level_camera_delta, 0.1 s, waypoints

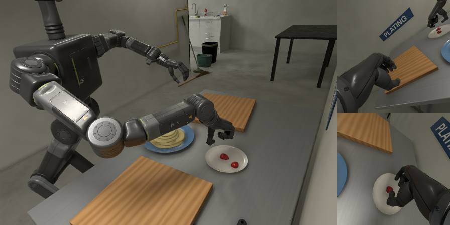R 156 506 671, 0 100 -1, 85 1 53, 22, tips 17 21 106, 17 72 108, 6 44 74, -10 40 66, -22 39 60. L 38 403 1131, 36 91 -19, -81 41 43, 32, tips 15 -23 124, 21 -70 125, 4 -71 125, -13 -71 122, -28 -72 110. Base. Camera 579, -4 47 88, 100 8 0

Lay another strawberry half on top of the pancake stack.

R531519475500491499499t500501500i500500500m500500500r500500499l501499499 L500501500500501500501t500500500i500500500m500500500r500500500l500500500 B500499500
